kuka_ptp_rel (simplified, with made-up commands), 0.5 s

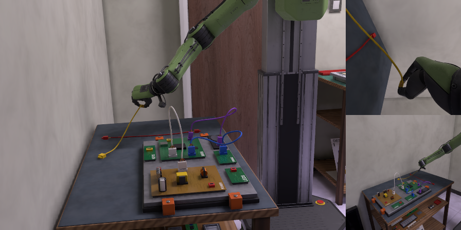R joints -7 52 53 -92 71, 118 -701 888, -74 -4 -68, -15 -96 22, 6, tips 15 32 124, 16 60 125, 6 45 63, -10 43 56. Torso joints 822. Base. Camera 1671 -613 1271, -96 3 -27, 4 100 -5

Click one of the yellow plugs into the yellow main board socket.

PTP_REL {A1 8.69, A2 -0.94, A3 -2.68, A4 -10.09, A5 34.76}
GRIP(0.0)
